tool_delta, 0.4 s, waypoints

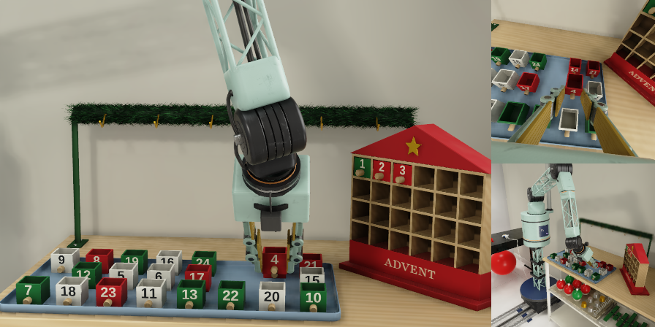R 53 370 1317, 5 75 66, 100 -1 -7, 43. Base. Camera 448, 0 15 99, 100 -1 0

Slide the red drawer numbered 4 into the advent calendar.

R558581429470507531490 B500500500
